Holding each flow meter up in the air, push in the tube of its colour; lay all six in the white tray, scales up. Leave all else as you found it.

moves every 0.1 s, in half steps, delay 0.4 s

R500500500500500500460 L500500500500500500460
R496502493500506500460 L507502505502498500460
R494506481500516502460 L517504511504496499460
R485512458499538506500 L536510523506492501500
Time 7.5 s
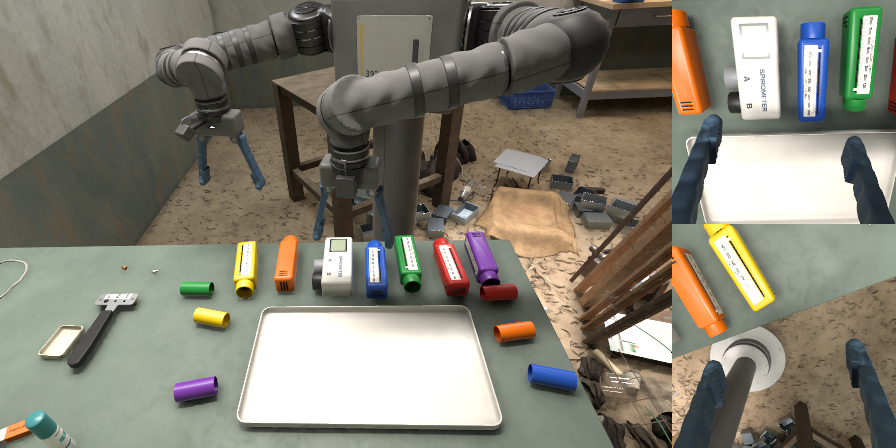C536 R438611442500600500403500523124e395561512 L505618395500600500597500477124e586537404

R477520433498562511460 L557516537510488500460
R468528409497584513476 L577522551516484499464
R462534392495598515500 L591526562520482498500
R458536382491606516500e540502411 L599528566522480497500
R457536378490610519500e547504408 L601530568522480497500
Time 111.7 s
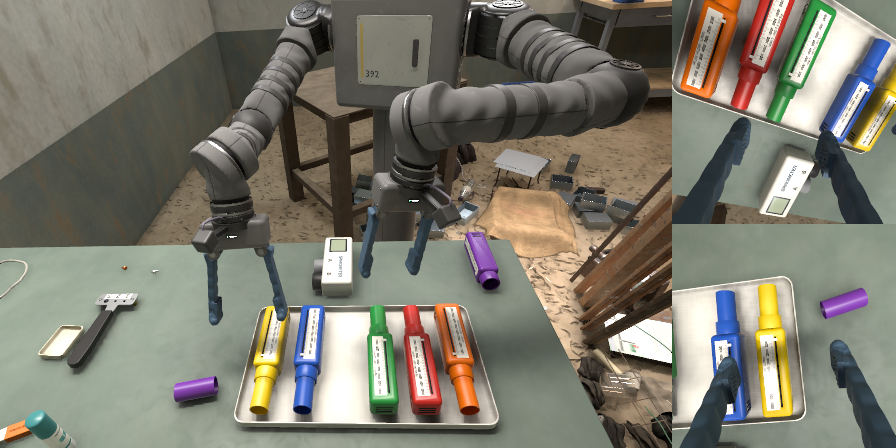C536 R458625356503592461400502497095e449587460 L522615373484599496403483480070e608556404

R431536464455490500500 L644526597520520487500
R452554478467494501500 L644528595520520487500
R473558490 L632536588520520489500
R487554497 L615544577516516490500
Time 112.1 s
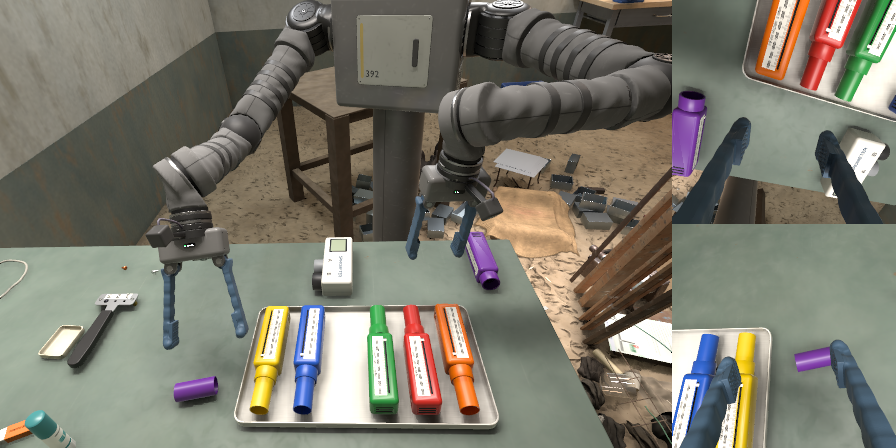C536 R444625345511575434401503487095e440592468 L544619387491599506401491490070e627556409

L586558557513512493500
R498520500 L555564537509508494500
L531558520
L512544510
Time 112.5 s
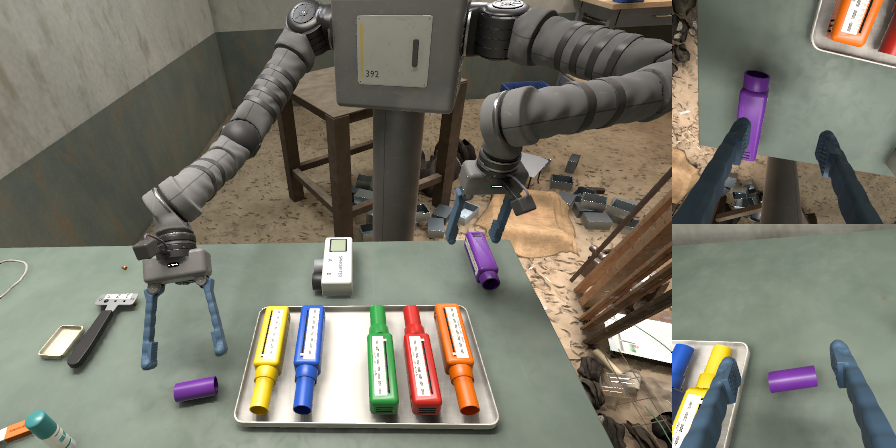C536 R436633341514562423402500482095e438598474 L568624403498599517400498501070e648556419

L505526503
hold
hold
hold
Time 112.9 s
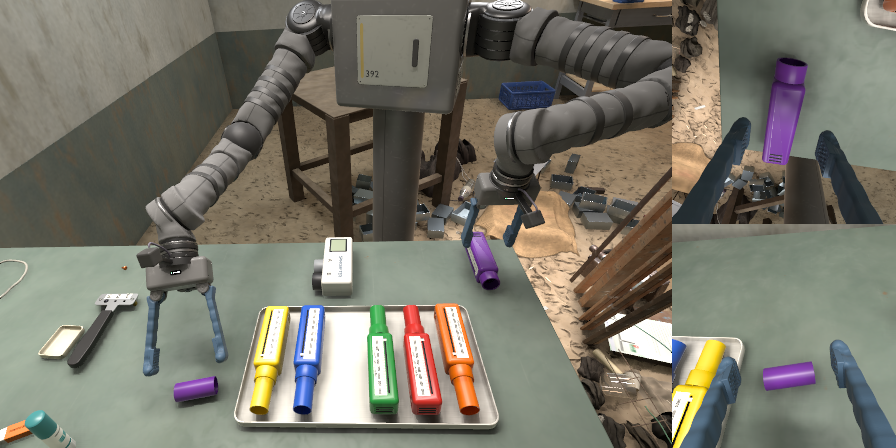C536 R435635341514562423402500483095e439599474 L575633407501598520400500505070e652558422

hold
R501508496
R501518494
R503538487
R502552483
R504562481
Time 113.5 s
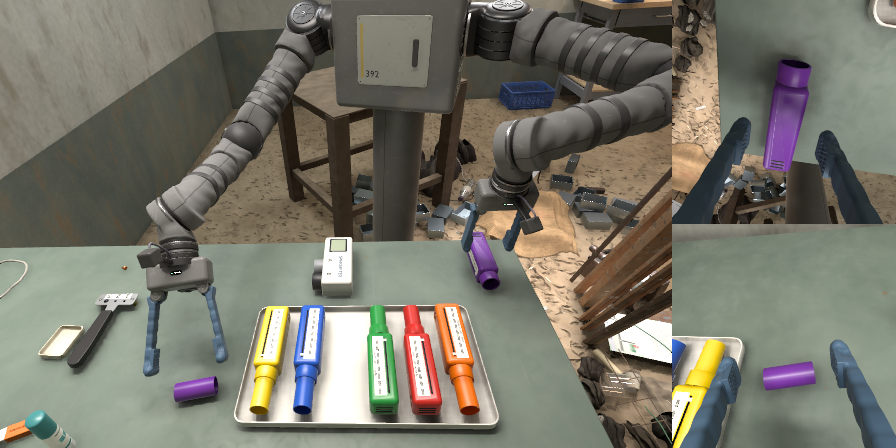C536 R435635341514562423402500483095e439599474 L575635408502598520400501505070e652560422

R504560481
R503550487
R502534491
R501518494498500500500
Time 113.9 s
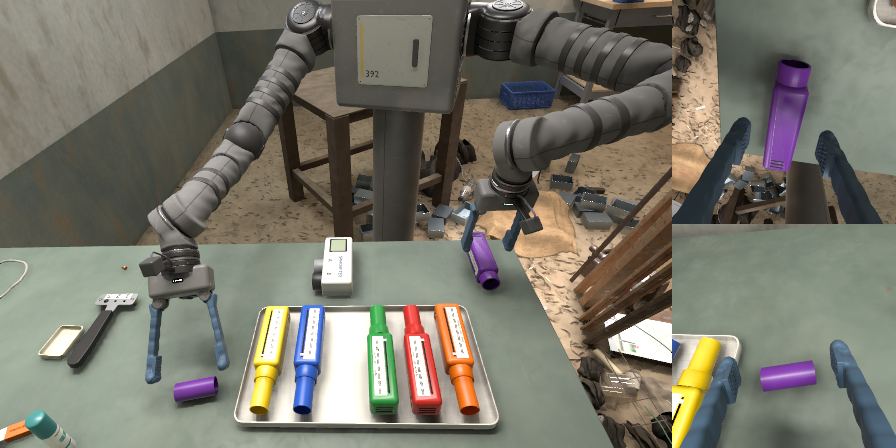C536 R436639340514562423402500483095e441599472 L575635408502598520400501505070e652560422

R499508496
hold
hold
hold
